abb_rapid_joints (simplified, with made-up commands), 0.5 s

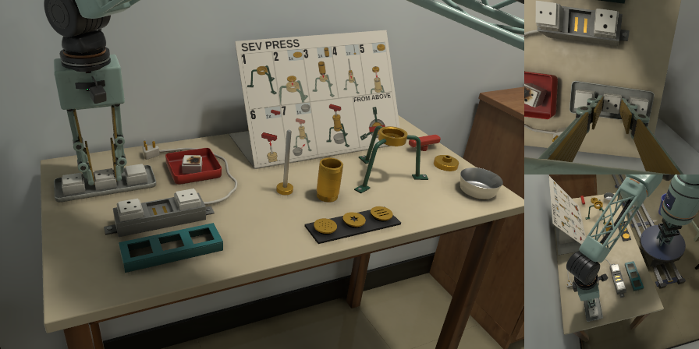R joints -38 70 49 0 61 39, 867 650 39, 0 0 -100, 1 100 0, 43. Torso joints 143. Camera -90 677 589, 79 -33 -52, -36 -93 4
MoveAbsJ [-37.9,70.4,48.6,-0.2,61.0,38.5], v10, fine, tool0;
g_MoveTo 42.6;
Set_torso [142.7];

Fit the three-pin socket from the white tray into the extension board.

MoveAbsJ [-37.9,67.6,49.6,-0.2,62.7,39.5], v30, fine, tool0;
g_MoveTo 32.8;
